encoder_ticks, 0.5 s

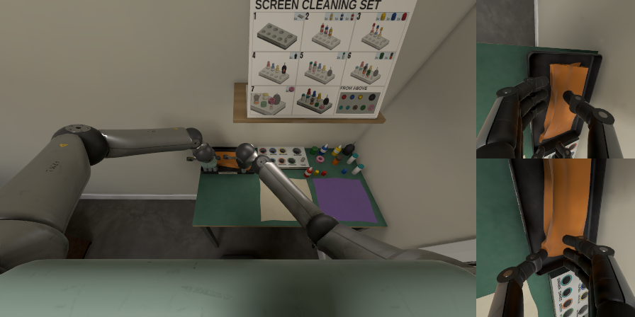R joints 23 5 -38 80 -12 -75 50, 617 -26 66, 42 0 -91, 91 -1 42, 25, tips 0 -22 145, 23 20 146, 0 20 147, -23 20 146. L joints 73 27 -108 84 -47 -32 -41, 618 135 67, 41 0 -91, 91 -1 41, 24, tips 0 21 145, 23 -21 147, 0 -20 147, -23 -20 147. Torso joints 872. Base. Head 0 54. Camera 129 1 789, 58 0 -81, 0 -100 0
2312,2105,1612,2961,1916,1192,2620,25,0,-22,145,23,20,146,0,20,147,-23,20,146,2881,2357,824,3001,1511,1686,1585,24,0,21,145,23,-21,147,0,-20,147,-23,-20,147,872,0,0,2048,2049,2666

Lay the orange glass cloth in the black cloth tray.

2308,2098,1627,2972,1906,1172,2615,24,0,-22,145,23,20,146,0,20,146,-23,20,146,2885,2360,830,3011,1495,1689,1594,24,0,21,145,23,-20,146,0,-20,147,-23,-21,146,872,0,0,2048,2049,2666
